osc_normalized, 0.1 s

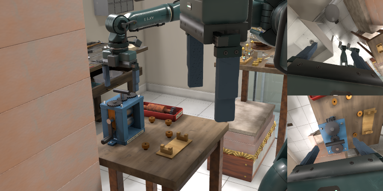R 536 -336 195, 0 0 -100, -77 64 -1, 110. L 455 382 414, 0 0 -100, 0 -100 0, 110. Base. Camera 577 769 561, -10 -93 -35, -99 12 -4

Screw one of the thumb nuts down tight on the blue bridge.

[-0.039, 0.075, 0.018, 0.000, 0.000, 0.000, -0.27, 0.000, 0.000, 0.000, 0.000, 0.000, 0.000, -1.00, 0.000, 0.000, 0.000]
